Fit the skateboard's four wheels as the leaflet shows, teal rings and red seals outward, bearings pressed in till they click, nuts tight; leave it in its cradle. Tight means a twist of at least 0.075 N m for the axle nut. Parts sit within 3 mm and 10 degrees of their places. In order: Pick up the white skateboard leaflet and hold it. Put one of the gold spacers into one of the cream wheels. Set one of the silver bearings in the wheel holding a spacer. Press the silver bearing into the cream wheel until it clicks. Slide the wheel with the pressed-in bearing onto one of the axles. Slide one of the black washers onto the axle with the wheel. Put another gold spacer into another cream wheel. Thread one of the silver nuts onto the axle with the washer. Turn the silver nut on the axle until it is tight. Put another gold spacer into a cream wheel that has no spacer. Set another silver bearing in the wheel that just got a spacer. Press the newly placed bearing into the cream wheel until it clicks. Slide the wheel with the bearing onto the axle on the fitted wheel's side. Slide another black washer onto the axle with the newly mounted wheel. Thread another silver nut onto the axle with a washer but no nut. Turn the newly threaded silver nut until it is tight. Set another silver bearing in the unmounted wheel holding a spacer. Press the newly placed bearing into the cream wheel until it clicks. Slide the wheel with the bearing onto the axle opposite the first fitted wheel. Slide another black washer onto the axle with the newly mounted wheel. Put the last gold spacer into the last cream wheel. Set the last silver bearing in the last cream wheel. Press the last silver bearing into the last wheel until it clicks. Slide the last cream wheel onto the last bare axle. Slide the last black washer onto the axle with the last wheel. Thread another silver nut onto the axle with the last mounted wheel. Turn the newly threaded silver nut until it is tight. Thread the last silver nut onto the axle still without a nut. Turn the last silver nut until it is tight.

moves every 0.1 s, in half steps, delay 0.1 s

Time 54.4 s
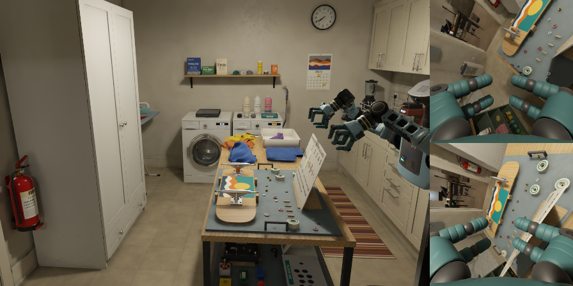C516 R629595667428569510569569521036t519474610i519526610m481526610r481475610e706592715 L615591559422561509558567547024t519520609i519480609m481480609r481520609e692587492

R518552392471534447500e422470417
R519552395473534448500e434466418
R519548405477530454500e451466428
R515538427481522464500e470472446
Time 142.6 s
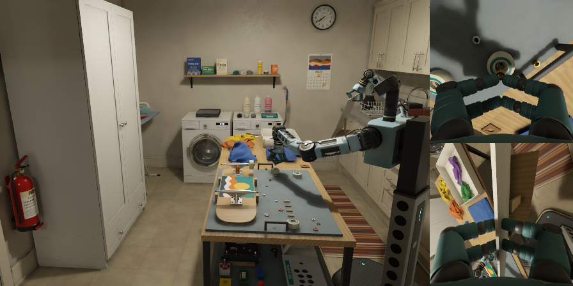C516 R746585821464590524575543451000t519493607i519506608m481506608r481493608e806591772 L598674731500600500437500577003t519508609i519489610m481494607r481506607e625630659

L501526496
hold
hold
hold
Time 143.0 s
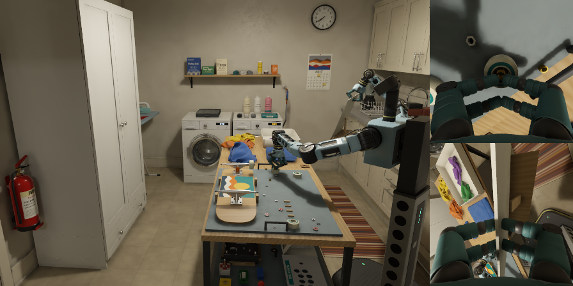C516 R746585821464590524575543451000t519493607i519506608m481506608r481493608e806591772 L598679731500600500437500577003t519508609i519489610m481494607r481506607e625631659

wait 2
L501502498
hold
L501506498
L500506497
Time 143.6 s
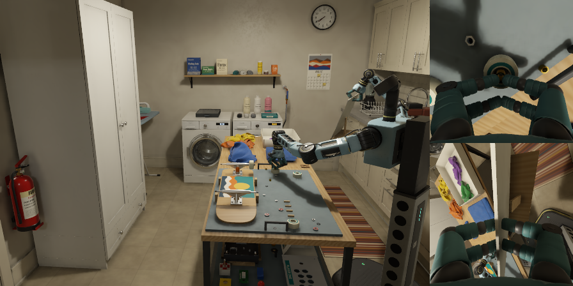C516 R746585821464590524575543451000t519493607i519506608m481506608r481493608e806591772 L598679731500600500437500577003t519508609i519489610m481494607r481506607e625632659

L500506497
L500504497
hold
hold
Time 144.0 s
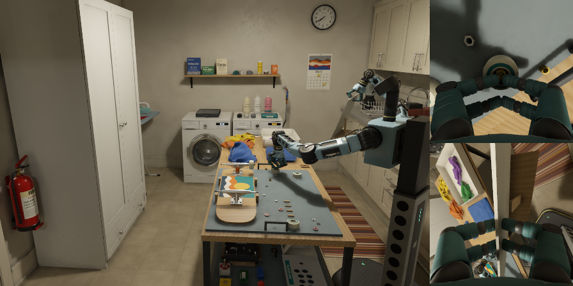C516 R746585821464590524575543451000t519493607i519506608m481506608r481493608e806591772 L598680731500600500437500577003t519509609i519490609m481494607r481506607e626632659

hold
hold
L500504497500500500500
hold
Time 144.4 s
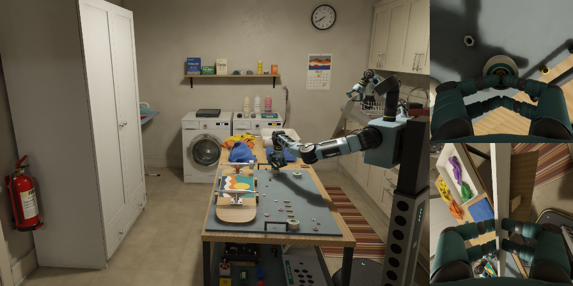C516 R746585821464590524575543451000t519493607i519506608m481506608r481493608e806591772 L598680731500600500437500577003t519509609i519490609m481494607r481506607e626632659

hold
L500500497
hold
hold
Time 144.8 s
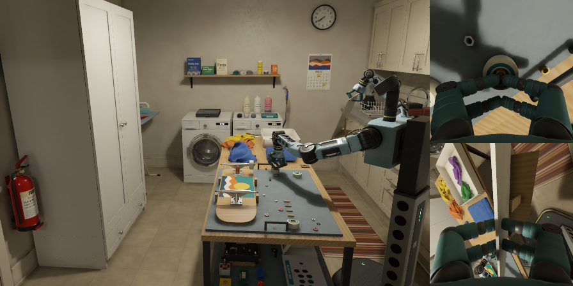C516 R746585821464590524575543451000t519493607i519506608m481506608r481493608e805591772 L598680731500600500437500577003t519509609i519489609m481494607r481506607e626632660

hold
hold
hold
hold
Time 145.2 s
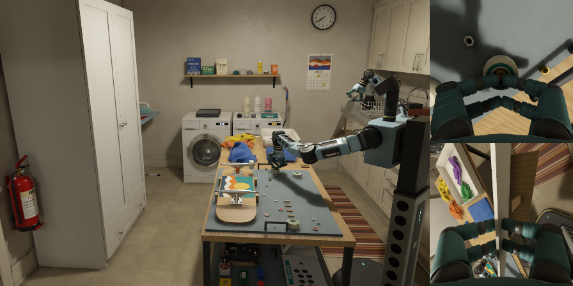C516 R746585821464590524575543451000t519493607i519506608m481506608r481493608e805591772 L598680731500600500437500577003t519509609i519489609m481494607r481506607e626632659

Lm500504496r500496496
Lt500496498i500508494m500503497r500497497
Lt500499499i500503498m500500499r500500499
Lt500501500i500499500m500497500r500503500
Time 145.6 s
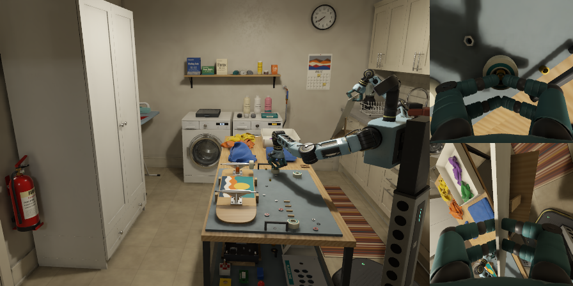C516 R746585821464590524575543451000t519493607i519506608m481506608r481493608e806591772 L598680731500600500437500577003t519509609i519489609m481494607r481506607e626632659

Lt500504500i500496500m500495500r500505500
Rt500509491i500487489r500516482 Lt500506500i500494500m500494500r500506500
Lt500513500i500487500m500488501r500512501
Lt500513500i500486500
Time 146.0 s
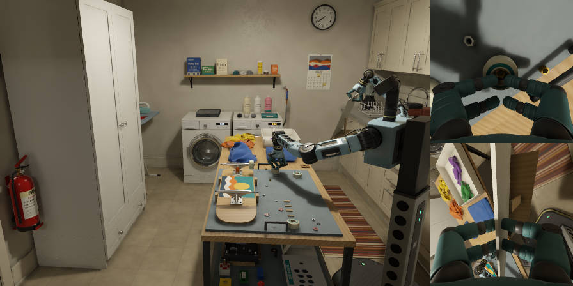C516 R746585821464590524575543451000t519493607i519506608m481506608r481493608e806591772 L598680731500600500437500577009t519512608i519487609m481489607r481511607e626632659

Lt500512501i500487501m500492502r500508502
Lt500508501i500490501m500496501
Lt500502501i500498501
Lt500498499i500502500m500503499r500497499
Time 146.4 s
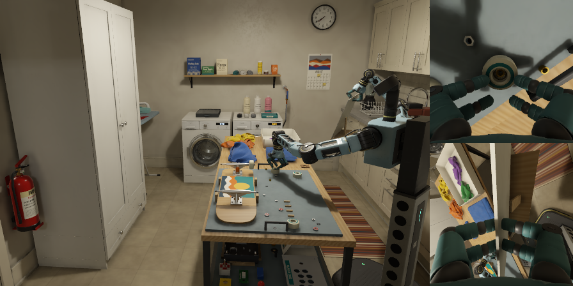C516 R746585821464590524575543451000t519493607i519505607m481506608r481493608e806591772 L598680731500600500437500577032t519525609i519476608m481480609r481520609e626632660

L501500496t500494498i500506499m500506497r500494497
Lt500493497i500509497m500509495r500491495
Li500507497m500506496r500494496
Lt500500502i500499502m500495502r500505502
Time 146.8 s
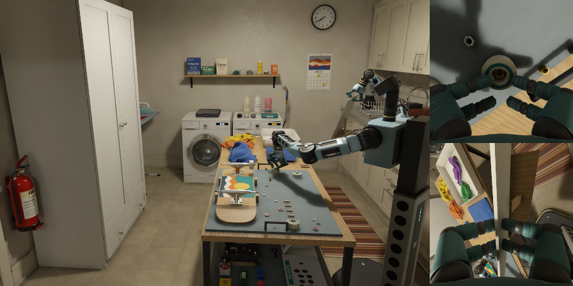C516 R746585821464590524575543451000t519493607i519505607m481506608r481493608e806591772 L598680731500600500437500577020t519519607i519483606m481487605r481513605e626632659

Lm500493504r500507504
Lt500502503
L501498498
L501496498t500502502
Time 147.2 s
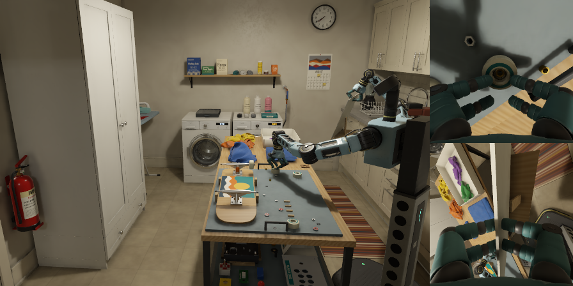C516 R746585820464590524575543451000t519493607i519505607m481506608r481493608e806591772 L598680731500600500437500577023t519519609i519480608m481481609r481519609e625632659

L501486498
L501476498
L500468497
L501468496t500500499
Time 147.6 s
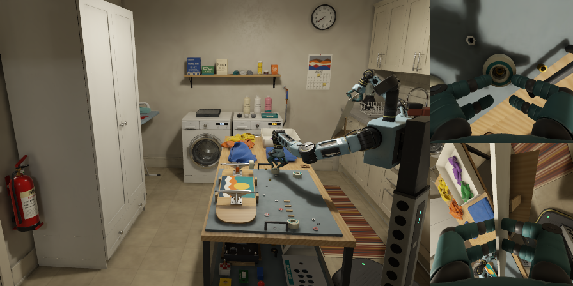C516 R746585821464590524575543451000t519493607i519505607m481506608r481493608e806591772 L598677731500600500437500577025t519521610i519480609m481480609r481520609e625631659

L501476496t500499499
hold
hold
hold
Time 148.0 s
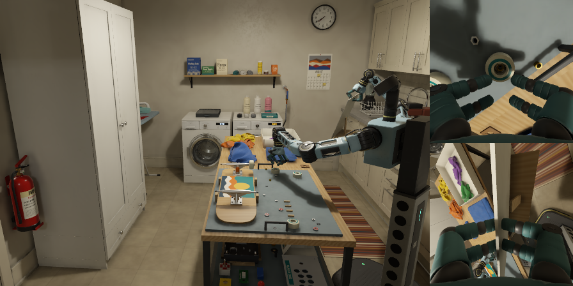C516 R746585821464590524575543451000t519493607i519505607m481506608r481493608e806591772 L598674731500600500437500577024t519520609i519480609m481480609r481520609e625630660

hold
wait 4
L480496493500488500500
L459490488500474500500
L445488485500456500500
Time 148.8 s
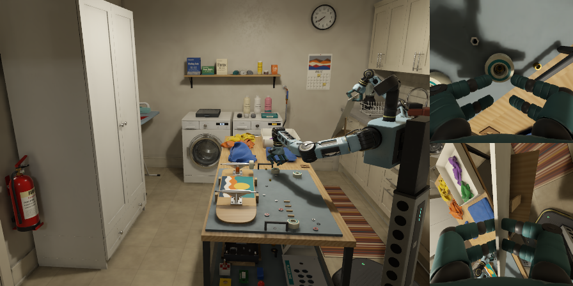C516 R746585821464590524575543451000t519493607i519505607m481506608r481493608e806591772 L596674731500600500433500574024t519520609i519480609m481480609r481520609e625629660

L442488481500444500500
L458492477500436500500
L473496473500434503500
L485498472500432503500
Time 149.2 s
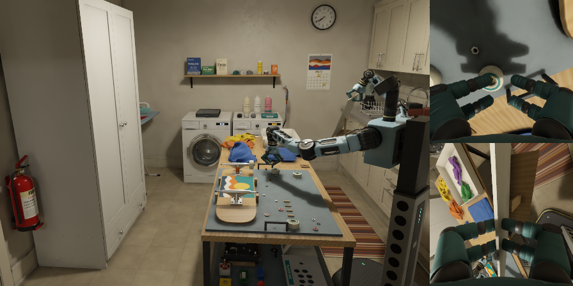C516 R746585821464590524575543451000t519493607i519505607m481506608r481493608e806591772 L588672728500600500412501548024t519520609i519480609m481480609r481520609e625627661

L490502473500432503500
L491502471500432500500
L491502471500434500500
L493502475500434500500
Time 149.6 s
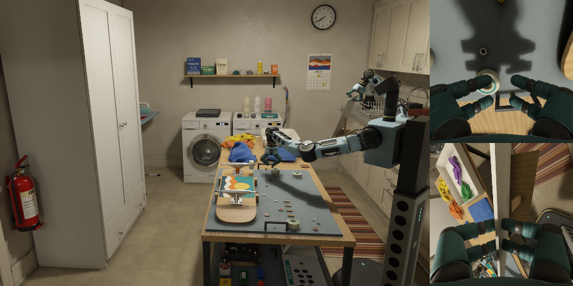C516 R746585821464590524575543451000t519493607i519505607m481506608r481493608e806591772 L586672724499600500401499516024t519520609i519480609m481480609r481520609e624629658

L494502478500434500500
L494500481500432500500
L496500482500432500500
L497502483500434500500
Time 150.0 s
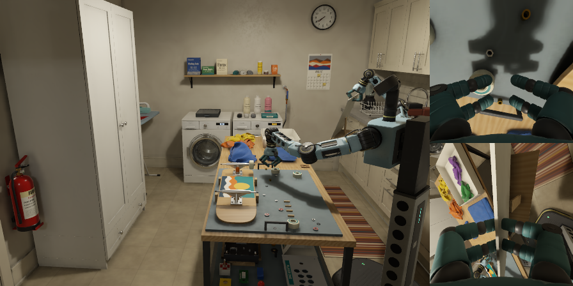C516 R746585821464590524575543451000t519493607i519505607m481506608r481493608e806591772 L585673721500600500402499478024t519520609i519480609m481480609r481520609e624630656

L496500485500434500500
L496502485500434500500
L496500485500432500500
L496500485500432500500
